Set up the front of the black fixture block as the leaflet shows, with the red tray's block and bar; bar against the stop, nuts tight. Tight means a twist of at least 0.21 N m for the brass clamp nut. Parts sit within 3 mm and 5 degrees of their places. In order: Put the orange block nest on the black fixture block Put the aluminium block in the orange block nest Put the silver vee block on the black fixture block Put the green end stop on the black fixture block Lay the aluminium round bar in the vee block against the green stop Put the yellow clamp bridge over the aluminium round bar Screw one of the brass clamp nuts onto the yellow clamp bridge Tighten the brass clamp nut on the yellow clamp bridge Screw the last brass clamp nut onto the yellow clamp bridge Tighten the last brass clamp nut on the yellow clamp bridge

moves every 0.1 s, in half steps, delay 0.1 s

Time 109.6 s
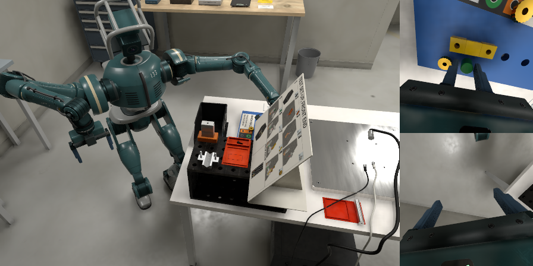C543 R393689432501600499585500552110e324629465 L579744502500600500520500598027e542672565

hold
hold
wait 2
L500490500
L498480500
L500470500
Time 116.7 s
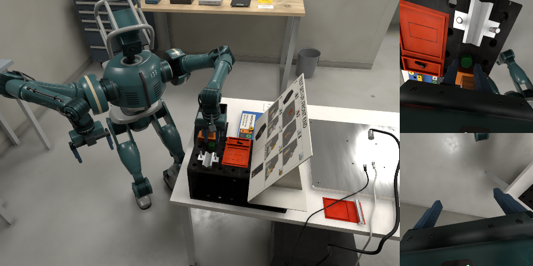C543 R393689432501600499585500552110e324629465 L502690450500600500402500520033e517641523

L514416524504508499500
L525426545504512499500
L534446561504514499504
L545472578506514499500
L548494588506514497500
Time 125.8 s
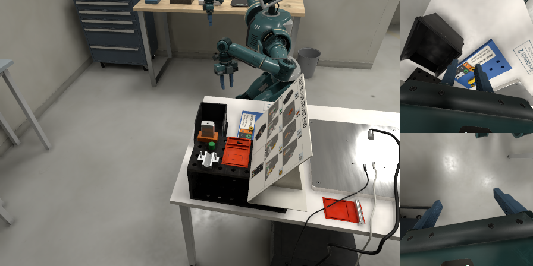C543 R514689739499600500506500400110e579629782 L532701552507598482594500534035e597667531

B441533498
B439534497
B438534497
B437534497
B437534498
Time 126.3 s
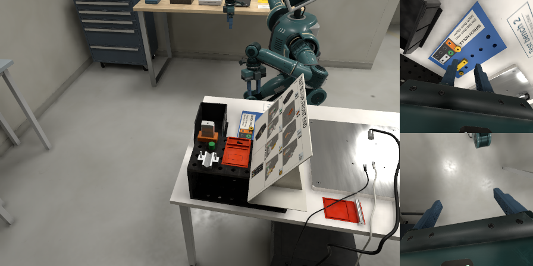C543 R549689723499600500505500400110e614629765 L564701536506598482594500534035e630667515

B439534498
B441534498
B442533498
B444530498
L500500500 B448528498
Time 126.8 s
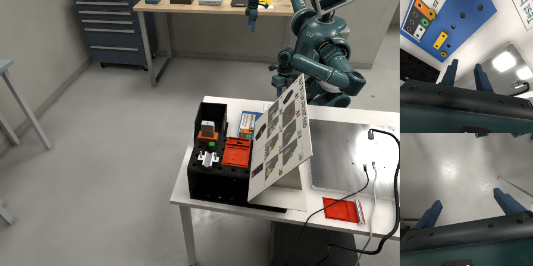C543 R583689707499600500504500400110e648629749 L597701519506598482594500533035e662667498

B453526498
B458524498
B463520498
B469517499
B475514499
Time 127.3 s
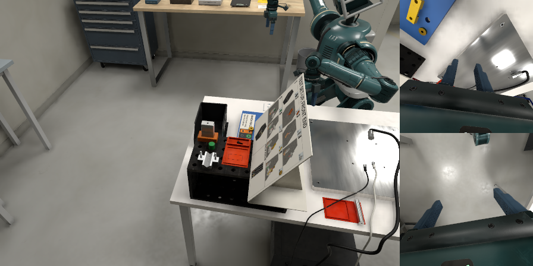C543 R608689695499600500503500400110e671629738 L620701508506598482595500532035e683667487

B481511499
B486508499
hold
hold
hold
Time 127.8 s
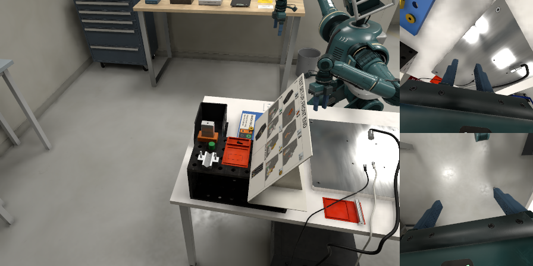C543 R616689691499600500503500400110e678629735 L628701504506598482595500532035e689667484

hold
hold
hold
L500500498
L502504488498504500500
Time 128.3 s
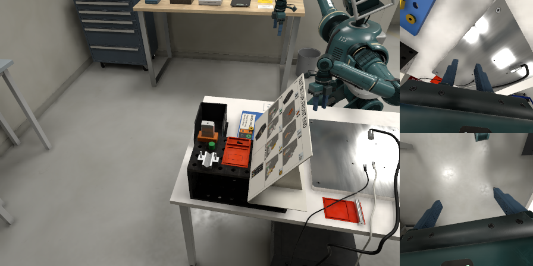C543 R615689692499600500503500400110e677629735 L627701504506598482595500532035e689667484

L505510471498508498500
L511518452496512499500
L514524433496514499500
L515528417494516499500
L517532404494516499500
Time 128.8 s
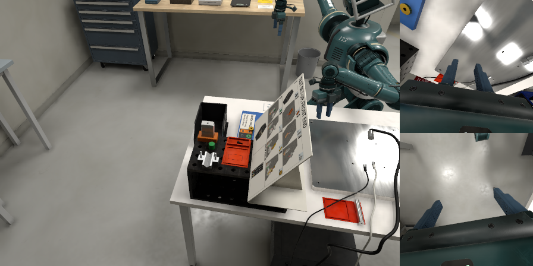C543 R615689692499600500503500400110e677629735 L630706489505597477598500521035e696675483

L520534398494514499500
L520534396494514499500
L520532396494514499500e535534505
L520532394494514501500e525528504
L518532394494514501500e523522504
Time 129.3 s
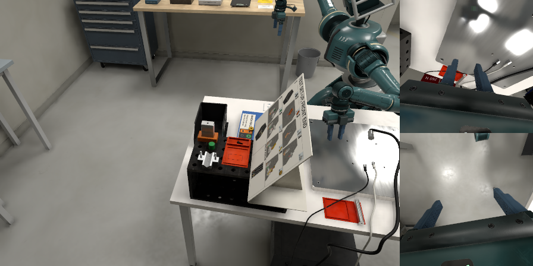C543 R615689691499600500503500400110e677629735 L637716458502596472600500507035e706684484

L520532394492514499500e517516503
L520532394492514501500
L520534394492514501500
L518534394492514501500
L516534396492516501500
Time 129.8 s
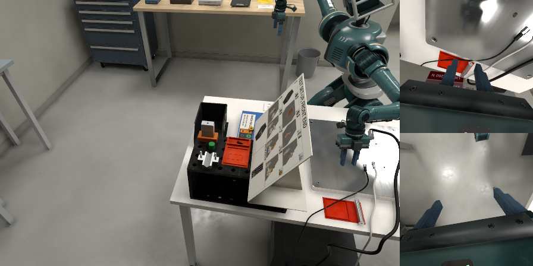C543 R615689691499600500503500400110e677629735 L642724433499594467600500495035e709685484

L516536398492516501500e483492497
L515540402492516501500e477492498
L511542419492516503500e477488496
L508544438494514503500e479480497
L504538461494510503500e485482496
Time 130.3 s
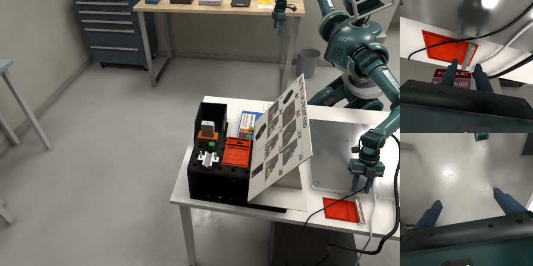C543 R615689692499600500503500400110e677629735 L647737409493593463598500480035e703681483

L499530480e490488500
L497518494e494494499
L498508498
hold
hold
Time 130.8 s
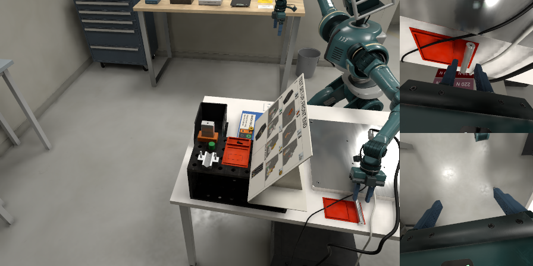C543 R615689692499600500503500400110e677629735 L647741407491592462598500479035e702680483

hold
L501508508500500500503
L502518514500498500496
L504524514
L504528512
L503530506
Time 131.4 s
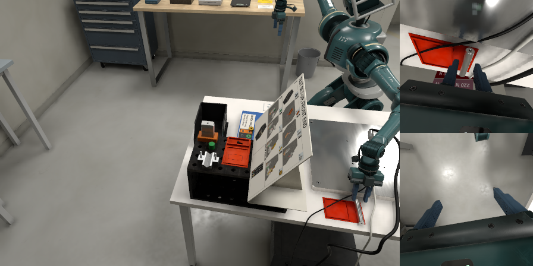C543 R615689692499600500503500400110e677629735 L647744410492592462598500480031e704681483

L500528502e491488497
L500520500
L500516500
L500508500500500500500
hold
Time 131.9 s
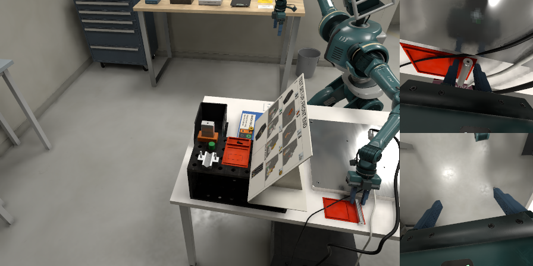C543 R615689692499600500503500400110e677629735 L648750410492592462598500480031e702679483

hold
L500500500500500500476
hold
hold
hold
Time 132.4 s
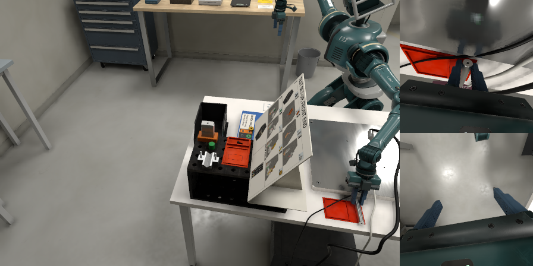C543 R615689692499600500503500400110e677629735 L648751410492592462598500480019e702679483

hold
hold
L500490500
L498480502500498500500
L497474509500492500500
L497470517500486500500
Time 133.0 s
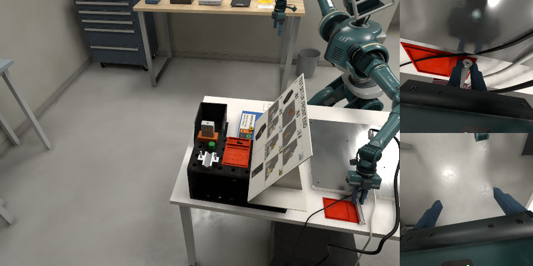C543 R615689691499600500503500400110e677629735 L647747411493592462598500482019e703679483

L496468529500478500500
L497464543500470500500
L493462558500466500500
L493460570500462500500
L491460582500462500500
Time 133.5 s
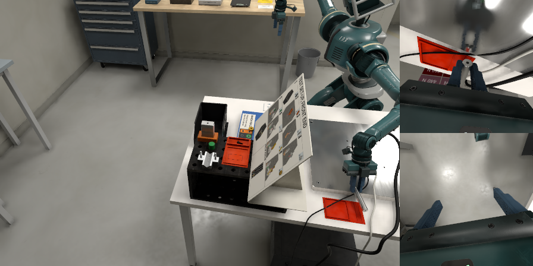C543 R615689691499600500503500400110e677629735 L646737424504592461599500510019e708680483

L490462589502462498500
L489466595502462498500
L485468600500464500500
L486468603500464500500
L486470605502462500500
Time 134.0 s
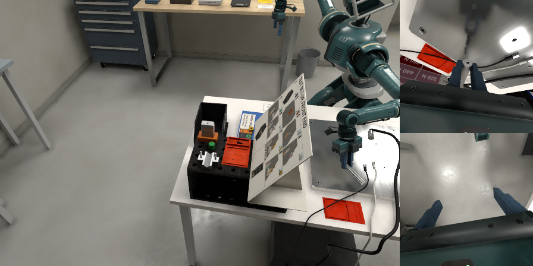C543 R615689691499600500503500400110e677629735 L643728446515592463591501541019e707679483

L486472605502462498500
L485472608502462498500
L485474610502462500500
L486476603502466500500
L489486573502476498500
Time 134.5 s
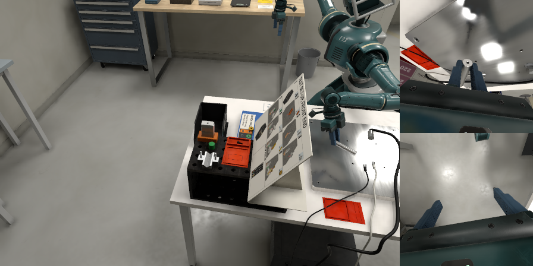C543 R615689692499600500503500400110e677629735 L639720475527592471572501570019e697675483

L494494537502488498500
L499496518500492500500
L500494514500494500500e494498501
L498494514500494500500e492498501
L499496516500494500500e490496502
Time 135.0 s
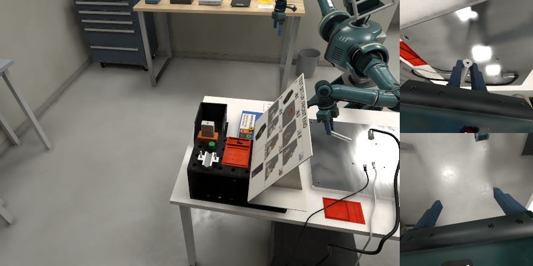C543 R615689692499600500503500400110e677629735 L638718484530592475563501578019e694674483

Re500498498 L499496516500494500500e492480501
L497496517500494500500
L497494519500492500500
L499494520500492500500
L499494518500494500500
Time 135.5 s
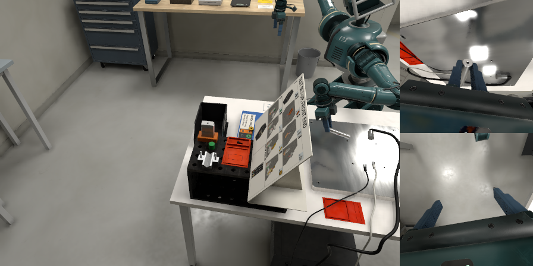C543 R615689691499600500503500400110e677629734 L637717488531592477559500581019e692671483

L499498516500494498500
L496494527500490498500
L491488556500478500500
L487482585500468502500
L484480594500464500500
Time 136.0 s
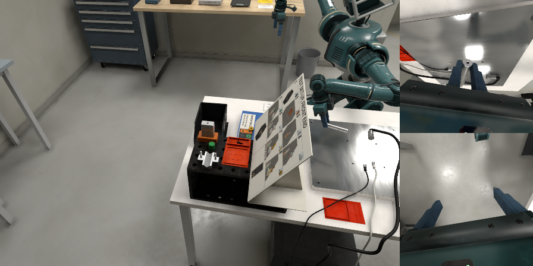C543 R615689691499600500503500400110e677629734 L635715498534592481548500588019e685665484

L486480589500462500500
L488482579502462500500
L492484566502464500500
L492488550500470500500
L493492535500476500500
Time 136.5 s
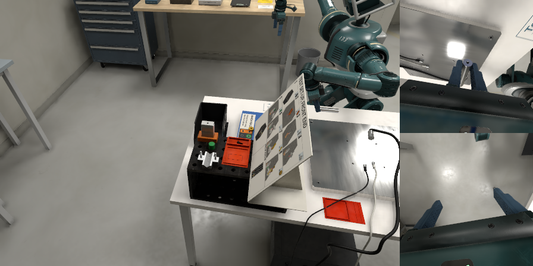C543 R615689692499600500503500400110e677629734 L632711519539592493516500599019e676658488

L496494523500482500500
L498496514500488500500
L499498508500494500500
hold
hold
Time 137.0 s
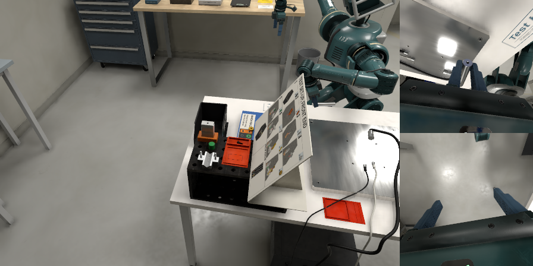C543 R615689691499600500503500400110e677629734 L631710524539592498504500600019e674657489

hold
B502499500
B507496500
B514492501
B521489502
B527486502
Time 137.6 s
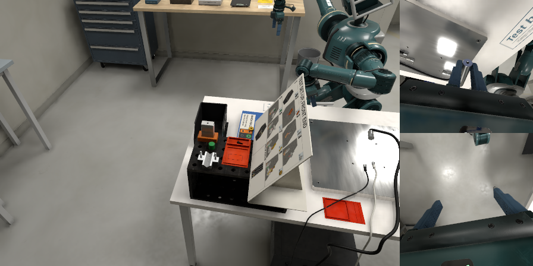C543 R611689693499600500503500400110e672629737 L627710526539592498504500600019e669657491

B533483502
B538479502
B543477502
B548474503
B552472503
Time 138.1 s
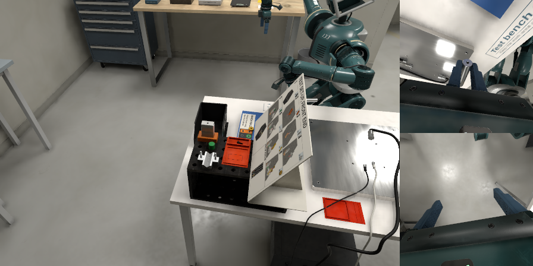C543 R587689704499600500504500400110e649629748 L605709537539592498503500600019e649657502

B555471503
B559469504
B561468504
B562467504
B563466504
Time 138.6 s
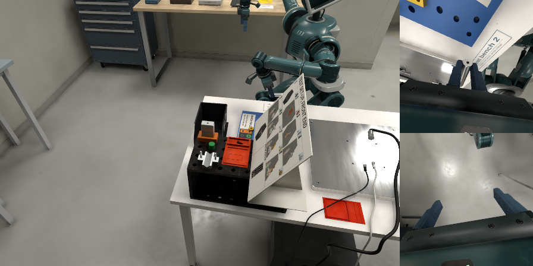C543 R553689719499600500505500400110e614629763 L573709552539592499502500600019e618657517

B563466504
B563466504
B562467504
B560468503
B558470503
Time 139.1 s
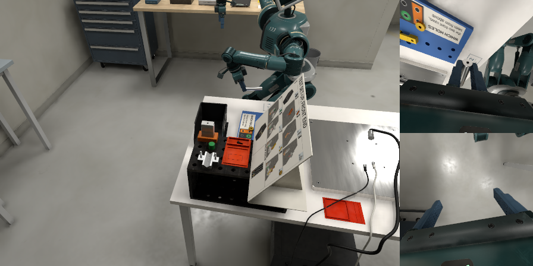C543 R521689732499600500507500400110e578629779 L543710565539592499500500600019e585657533

B555471503
B550473503
B546475503
B542478503
B536481502
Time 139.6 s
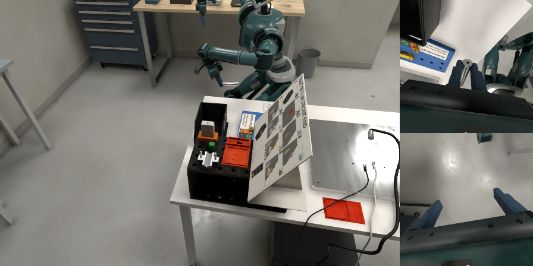C543 R491689744499600500508500400110e549629791 L515709578539592500499500600019e558657545

B531483502
B525487502
B518490501
L502500498 B511494500
B505497500
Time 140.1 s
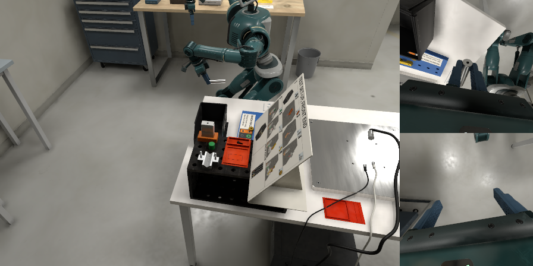C543 R476689750499600500509500400110e535629796 L501710584539592500499500600019e546657551

B503499502
B504498505
B508496509
B513493513
B517491517
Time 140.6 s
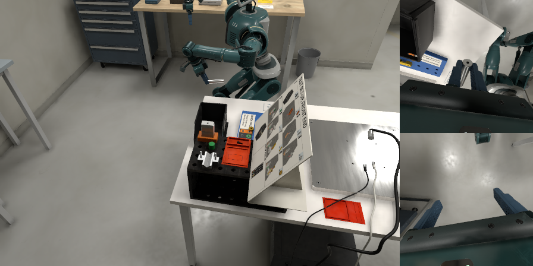C543 R472689749499600500510500401110e529629797 L500709583539592501497500600019e546657552

B520489521
B524488525
B527486529
B531485533
B534483536
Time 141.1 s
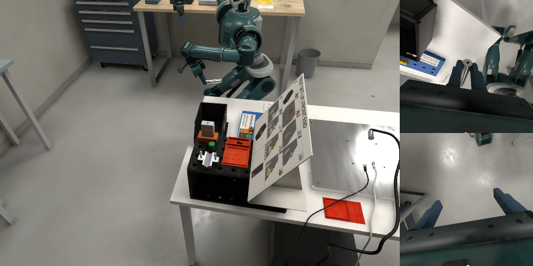C543 R453689745499600500520500402110e504629797 L496710582539592505488500599019e545657555

B538481540
B541480543
B544479546
B547478549
B550476553
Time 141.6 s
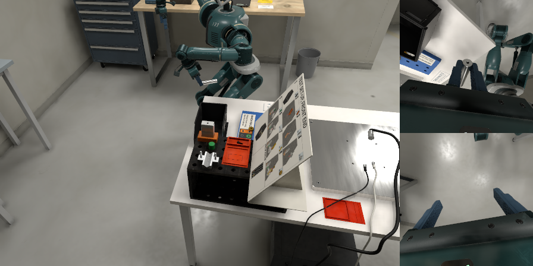C543 R421689732499600500535500406110e462629792 L490710579538592511472500596019e543657560

B553475555
B555474557
B557473560
B559472563
B561472564
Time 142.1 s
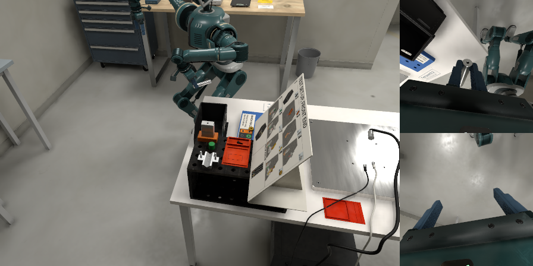C543 R379689705499600499556500417110e408629775 L483709573534592519450500586019e538657566

B563471566
B565470567
B566470569
B567470570
B567469570
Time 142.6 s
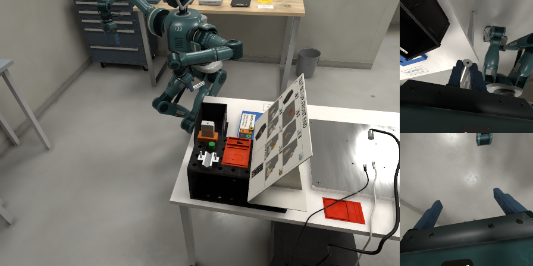C543 R345689670500600499574500433110e353629740 L477709565529592527431500573019e532657572

B568468571
B569468572
B569469572
B569469571
B568469571
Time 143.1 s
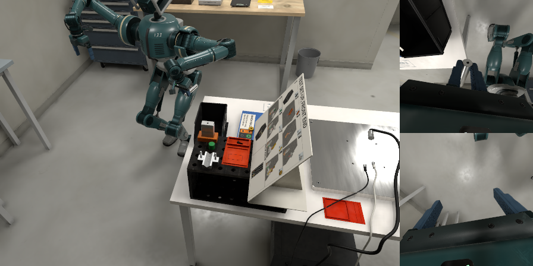C543 R318689620500600499589500455110e306629690 L472710554521592533414500552019e523657576

B568469571
B567469570
B566470569
B564470567
B564471567
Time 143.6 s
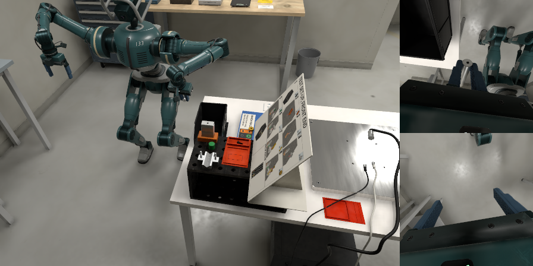C543 R304689566500600499598500480110e274629630 L471709543511592538404500527019e514657577

B562471565
B560472563
B557473560
B555474558
B553475556
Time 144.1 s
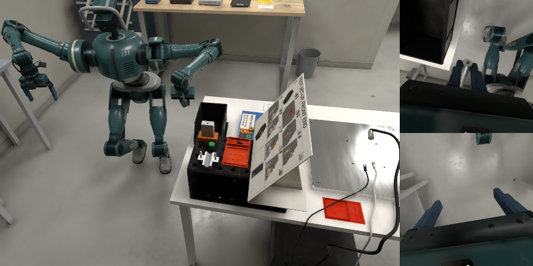C543 R305689516500600499600500504110e261629572 L472709533502592539400500504019e507657577

B551476553
B548477550
B545478547
B542480544
B538481541
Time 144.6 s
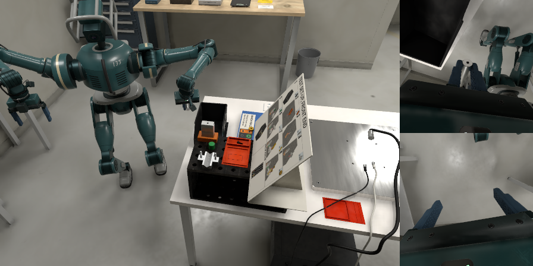C543 R314689476500600499597500523110e260629525 L475710525494592539401500484019e501657575

B535483537
B532484534
B528486530
B524487526
B521489522
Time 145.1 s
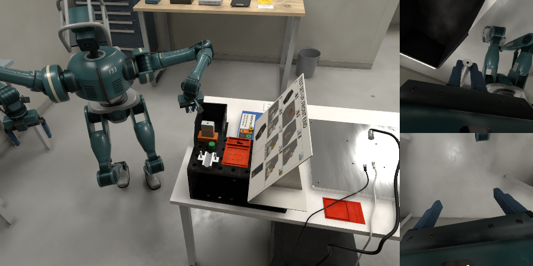C543 R325689451500600499594500535110e264629494 L478710520489592538404500472019e497657573

B517491518
B513493514
B510495511
B506497507
hold
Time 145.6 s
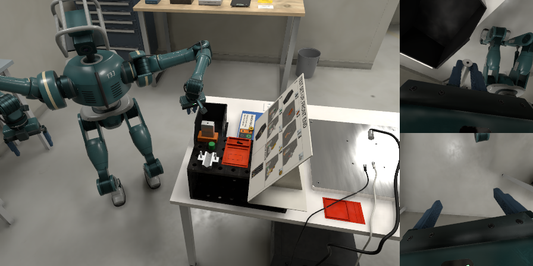C543 R330689440500600499591500541110e267629481 L479710518487592537406500466019e495657572

B502497506
B506494515
B510489525
B514485535
B518481545
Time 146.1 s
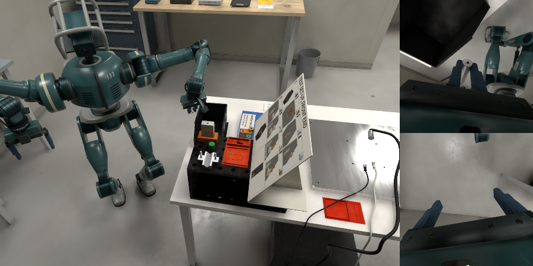C543 R335689434501600499589500546110e270629469 L479710521485592536408500461019e491657576

B522478553
B525475560
B527473567
B530471572
B531469576
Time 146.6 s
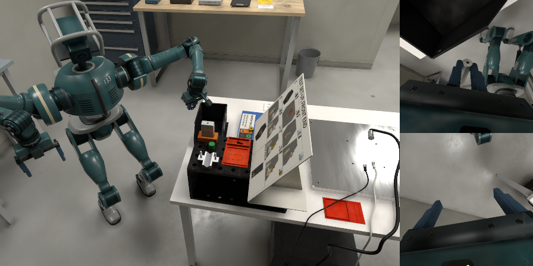C543 R360689412501600499575500566110e287629432 L478709531476592531421500439019e477657587

B532468578
B533468581
B534468581
B533468579
B531469576
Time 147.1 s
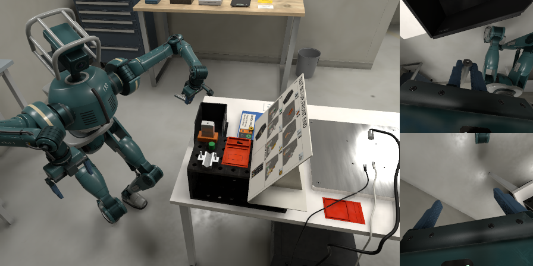C543 R392689394501600500554500584110e320629391 L474710542469592524440500420019e456657596

B529471572
B528473568
B525475561
B522478554
B518481546
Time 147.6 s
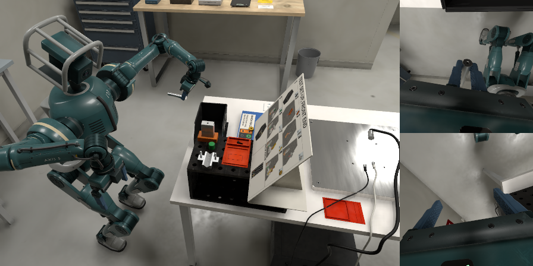C543 R428689387501600500529500596110e356629366 L467710551464592514464500407019e437657598

B515484538
B511488528
B507493517
B503497507
hold
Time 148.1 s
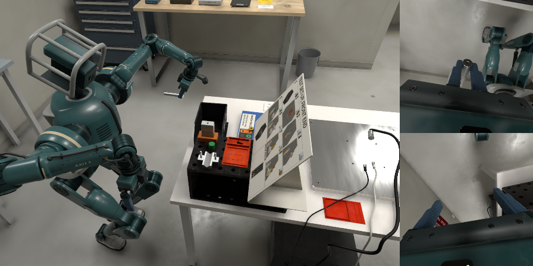C543 R441689387501600500520500598110e370629359 L464710553462592511473500404019e430657598

hold
L501498494500496500500
L504496487500490500500
L507492479500484500500
L509486470500478500500
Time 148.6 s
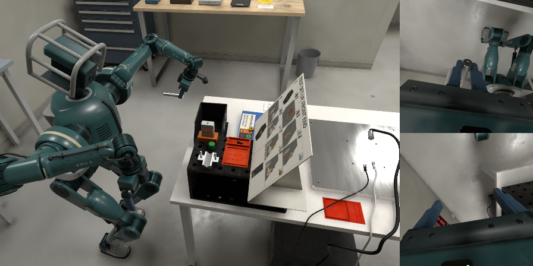C543 R440689387501600500520500598110e370629359 L465709551462592508479500402019e431656597

L513478453500472500500
L517470439500468500500
L523462426500464500500
L525456417500464500500e533460454
L528450410500464500500e532456448
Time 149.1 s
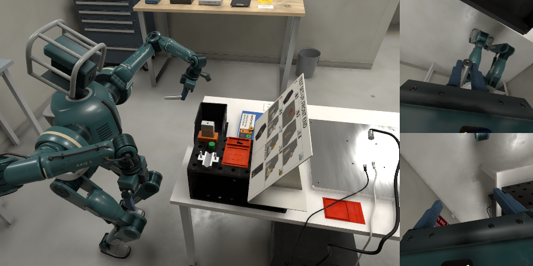C543 R441689387501600500520500598110e370629359 L469701536461592498506501400019e439649588

L528446408500464500500e532458444
L528448408500466498500e529462443
L530450408500468498500e527464439
L530450408498468500500e524466435
L530452408498468500500
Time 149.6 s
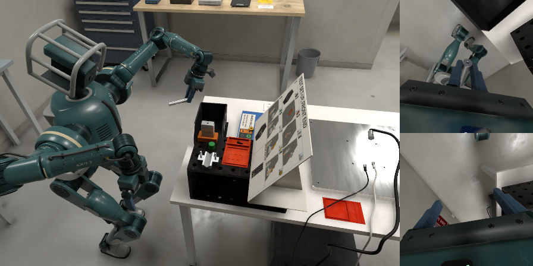C543 R440689386501600500520500598110e370629359 L478686508464592485540501409019e447638571

L530454406500468498500
L529456404500468498500
L531458404500466500500
L533462404498466500500
L533468402498466498500
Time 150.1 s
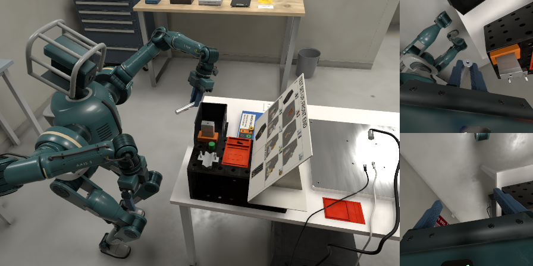C543 R441689387501600500520500598110e370629359 L486675485470592475564501423019e452632551

L531476402500464498500
L531488404500464500500
L532498408500464500500
L531512416500464498500
L529528425500464498500e497506442
